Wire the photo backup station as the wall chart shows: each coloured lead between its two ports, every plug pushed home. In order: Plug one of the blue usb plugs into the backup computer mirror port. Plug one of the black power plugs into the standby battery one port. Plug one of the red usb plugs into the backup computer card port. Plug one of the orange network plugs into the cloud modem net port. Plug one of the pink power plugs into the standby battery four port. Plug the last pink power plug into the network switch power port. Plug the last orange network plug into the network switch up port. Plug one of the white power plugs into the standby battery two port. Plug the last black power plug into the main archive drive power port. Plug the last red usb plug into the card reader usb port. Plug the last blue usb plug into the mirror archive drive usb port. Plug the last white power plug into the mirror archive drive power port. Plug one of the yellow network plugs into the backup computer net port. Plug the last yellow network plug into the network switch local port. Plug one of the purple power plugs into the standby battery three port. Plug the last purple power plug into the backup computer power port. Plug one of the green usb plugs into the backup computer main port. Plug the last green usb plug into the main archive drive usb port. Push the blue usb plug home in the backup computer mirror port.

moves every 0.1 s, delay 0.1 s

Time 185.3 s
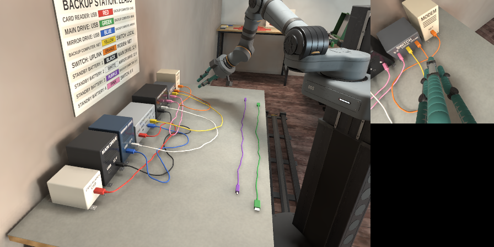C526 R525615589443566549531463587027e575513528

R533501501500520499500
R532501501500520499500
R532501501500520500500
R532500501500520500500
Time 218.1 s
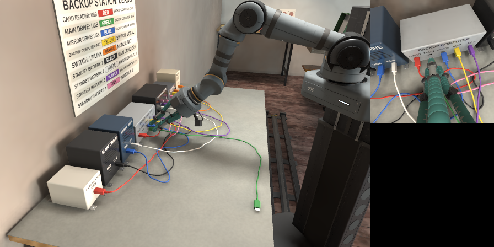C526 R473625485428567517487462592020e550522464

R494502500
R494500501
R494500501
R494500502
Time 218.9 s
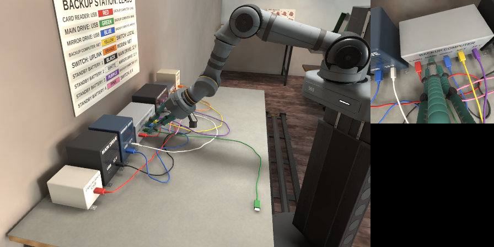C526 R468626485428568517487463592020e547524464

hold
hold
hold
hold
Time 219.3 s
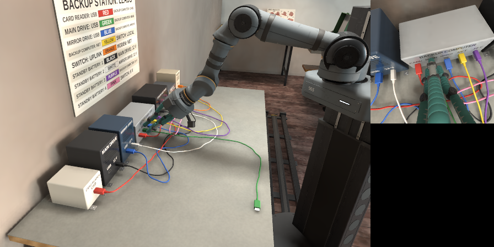C526 R467627486429568517486463592020e546525464

R498500501
R502500500
R503500499
hold
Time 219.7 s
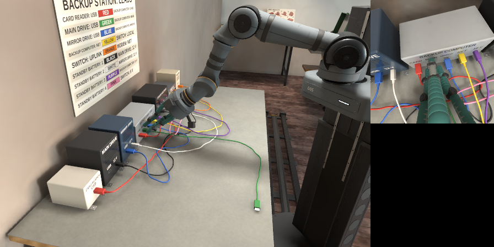C526 R467627486428567517487462592020e547525464

hold
R502499500500500500510
R502499500500500500508
hold
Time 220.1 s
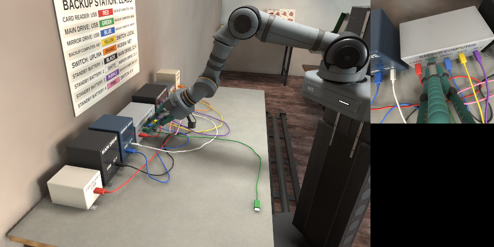C526 R467627486427567517487462592022e547525464

hold
hold
hold
R510491497500500499503
R520481495
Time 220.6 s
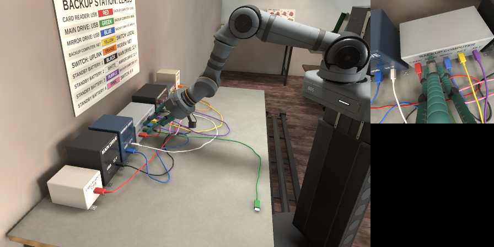C526 R468626486427567517487462592028e547525464

R525477491500498500500
R527480487500496500500
R528486480500491500500
R528492472499487500500
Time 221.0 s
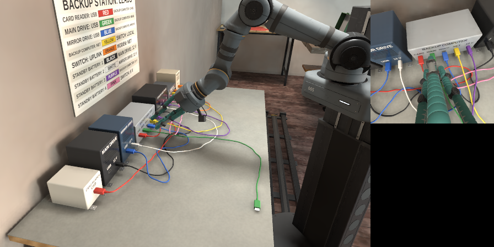C526 R478618482427567515484462591031e554515462

R530496467499484500500
R530499464500482500500
R530500463499481500500
R531500463499481499500
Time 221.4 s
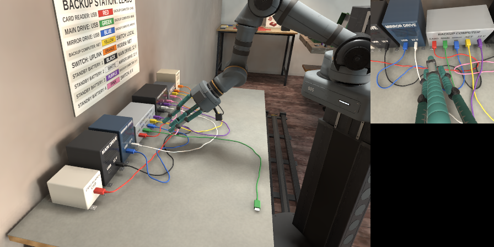C526 R490615469426567499465462585031e560509463

R531500464499481499500
R531500463499481500500
R531500463499481500500e509498504
R531500463500481500500
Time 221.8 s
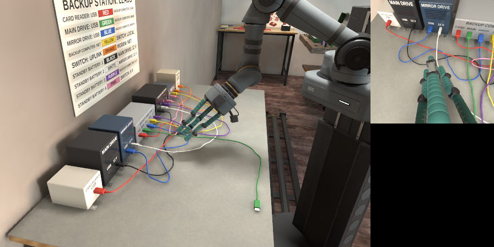C526 R503615453429567479443463573031e563507465

R531500464500481500500
R530501465499481500500
R529501466499481500500
R530500466499481499500
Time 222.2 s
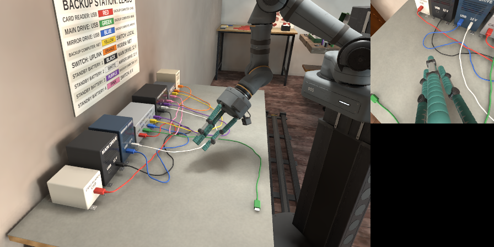C526 R517615437437567460425462555031e566507466

R530500466500481499500
R530501467500481500500
R530502467499481500500
R530503467499482499500
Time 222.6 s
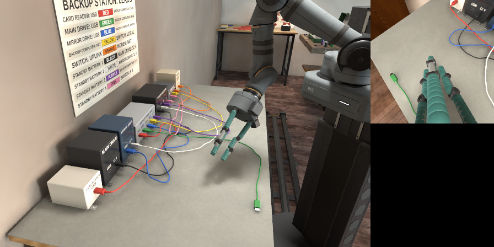C526 R530615423451567444413463532031e565507464

R530506467500482500500
R531510466500482500500
R531513466500483499500
R529513468500485500500
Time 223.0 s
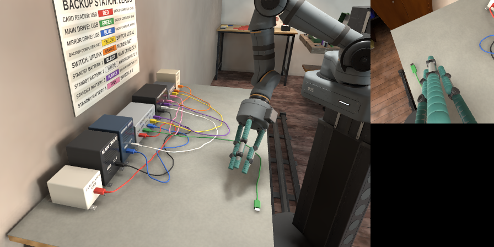C526 R543618408468567433407463507031e563510460

R524511474500487500500
R518508481500490500500
R510505490
R504502496
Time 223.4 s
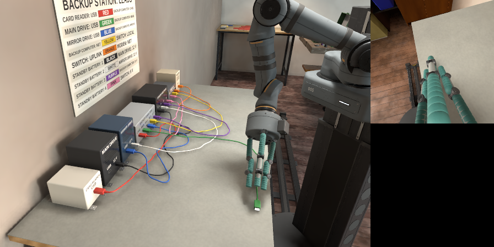C526 R553623397481567428408463489031e560515452

R501500499
Re504500500
hold
hold
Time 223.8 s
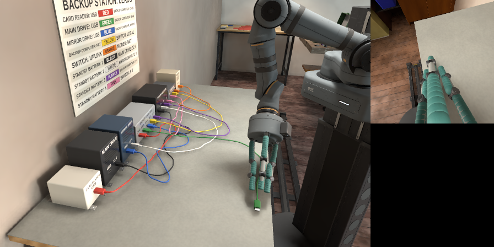C526 R554623395482567428408463488031e561515451

R500510500
R500520500
R500521500
R500517501
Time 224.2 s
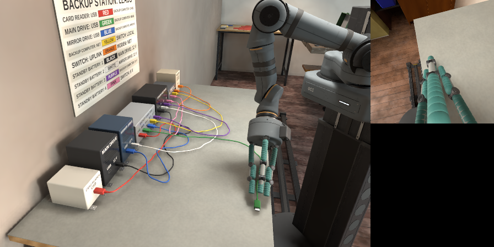C526 R554628395482567428408463488031e559520451

R500513501
R500509500
R500505500
hold
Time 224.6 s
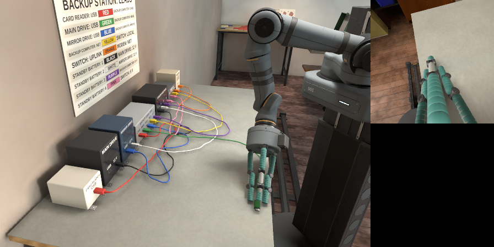C526 R554634395482567428408463488031e558526452

R500502500501500499500
Re504500498
hold
hold
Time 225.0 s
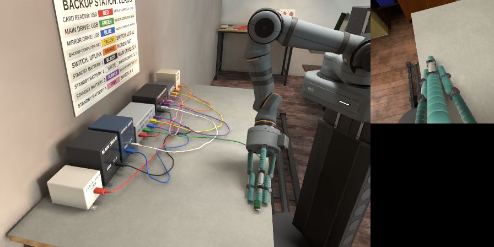C526 R554634395482567428408463488031e558526452

R500503500500500500490
R500504500500500500490
R500504500501500499490
R499504500501500499490
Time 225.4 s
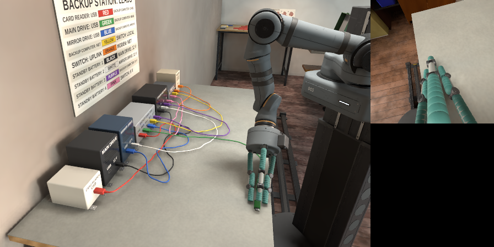C526 R555634396482566427408463488029e558527452

R500502498501500500478
hold
hold
hold
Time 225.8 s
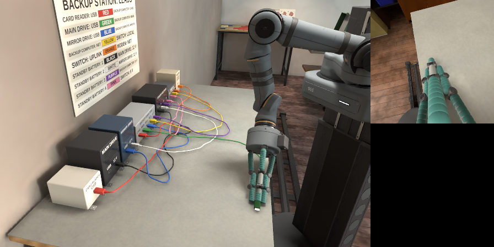C526 R554634396482567428408463488021e558526452

hold
R499489499500501500500
R495476500500503500500
R487472502500506500500
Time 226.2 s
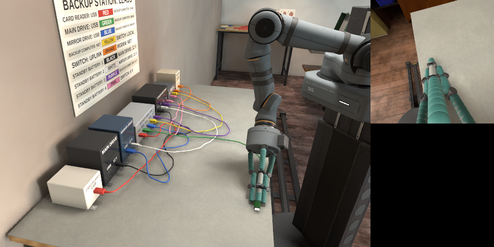C526 R554633396482567428408463489020e558525452

R479475504500510500500
R471479506499515500500
R467482507499517500500
R465484507500518500500
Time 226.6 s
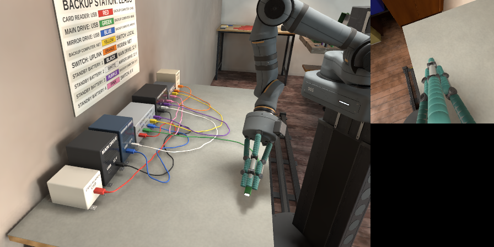C526 R546622397471568432407463503020e562513449

R464486507500519501500
R464491508500519501500
R464495509500519501500
R464498508500519500500
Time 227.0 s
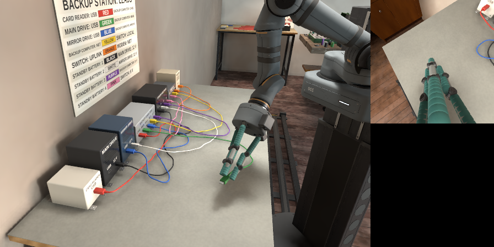C526 R530616401454567442411463528020e566507444

R464499508500519500500
R465500509501519501500
R466500509501519501500
R467500509501519500500
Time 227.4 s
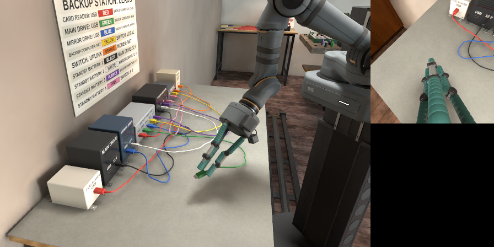C526 R515615405440567457422464551020e567507436

R467501508501519500500
R467501508501519501500
R468500509501519501500
R468500509501519500500
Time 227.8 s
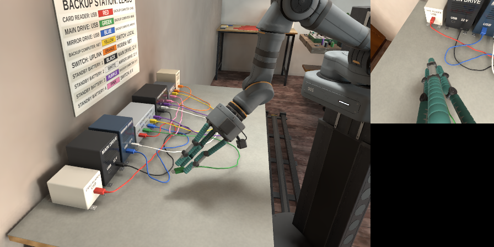C526 R500615408430567475440463571020e567509428

R467499509501519500500
R466499509501519500500
R464498510501519501500
R464498510501518501500
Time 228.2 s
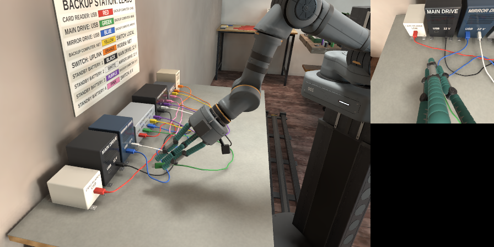C526 R486615412426567496462463585020e565512421

R464499509500517500500
R464504509500514500500
R465507508500509500500
R472509507500504500500
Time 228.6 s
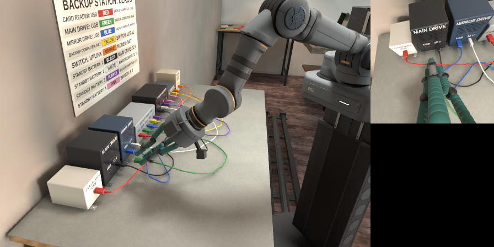C526 R470615416428567515484463591020e556517416

R480508505500501500500
R489504503
R495502501
hold
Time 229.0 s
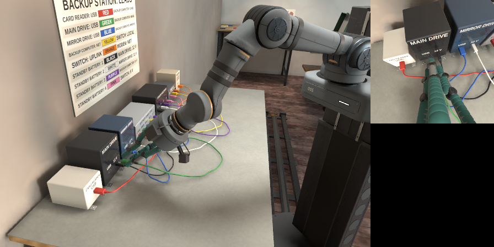C526 R461618418428567518488463592020e549522417

hold
hold
R497508497
R494515495499500500500
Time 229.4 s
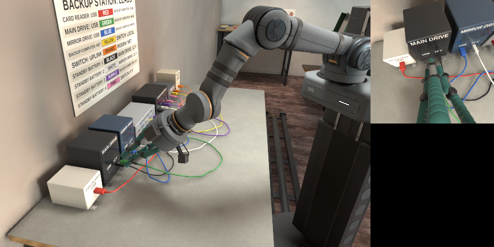C526 R460618418428567518488463592020e549523417

R491518495
R491515496
R492510497
R493505499
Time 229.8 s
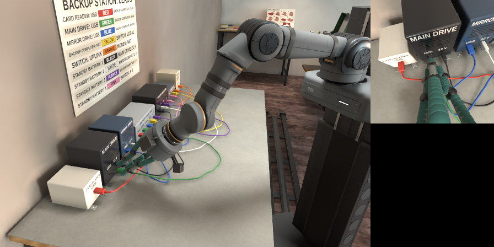C526 R457626416428567518488463592020e546530416

R494502500
R494501501
R494500501
R493499501
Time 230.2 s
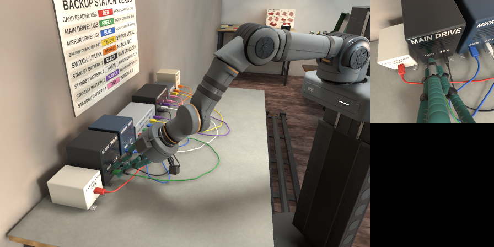C526 R454626417428567517488463592020e544532417

R493499502
R491500502
R489500502
R487500503
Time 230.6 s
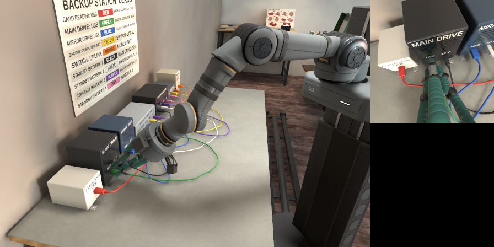C526 R452626417429568517487463592020e542533418

hold
hold
hold
hold
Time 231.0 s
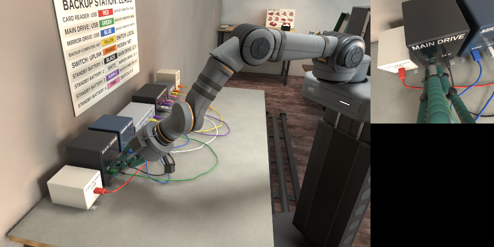C526 R451626417429568517487464592020e541533419

R498500501
R502500500
hold
R502499500
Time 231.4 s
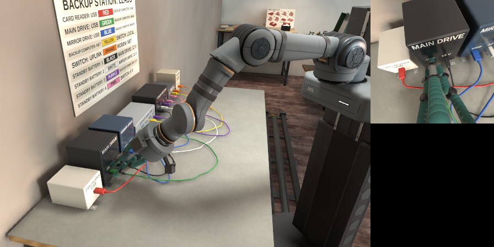C526 R451627417428567517487464592020e542533418

R502499500
hold
R502499500500501500510
R502499500500501500508
hold
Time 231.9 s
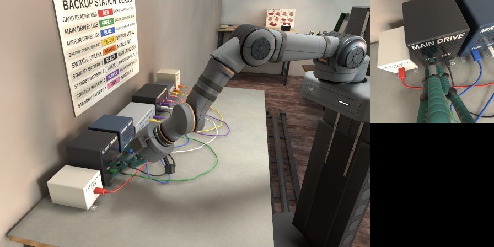C526 R451627417428567517488463592021e542533418

hold
hold
hold
R508492498500500500522
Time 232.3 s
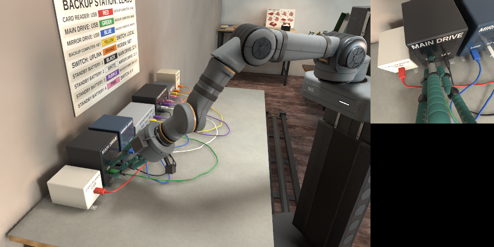C526 R452626417428567518488463592028e542533418

R518483496
R524477496
R527477500
R529479508e525473500
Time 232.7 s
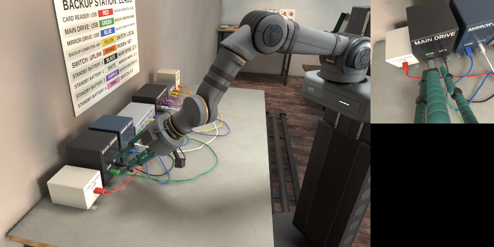C526 R460619416428567517488464592046e547525416

R532482515
R535483520501500500500
R536484524
R536486525
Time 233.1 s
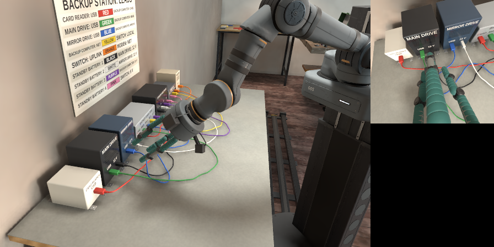C526 R474611422428567517487463592050e558514418

R536486525500500499500
R537485525
R535486524
R529489520
